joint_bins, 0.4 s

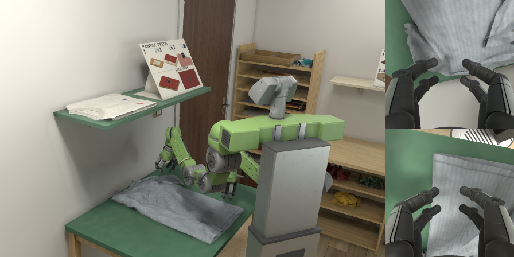R joints -33 -34 83 69 105 164 1, 371 -8 886, 0 0 -100, -75 67 0, 34, tips 18 -25 147, 18 25 147, -18 25 147, -18 -25 146. L joints 3 30 33 55 39 -123 -38, 694 241 920, 30 7 -95, -23 97 0, 40, tips 18 28 146, 18 -28 147, -18 -28 146, -18 28 147. Torso joints 660. Base. Camera -1157 868 1854, 87 -37 -33, -37 -93 5

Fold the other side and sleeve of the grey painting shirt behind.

128 128 128 128 128 128 128 69 128 128 128 128 128 128 128 128 128 128 128 128 128 128 128 128 128 128 128 82 128 128 128 128 128 128 128 128 128 128 128 128 128 129 139 105
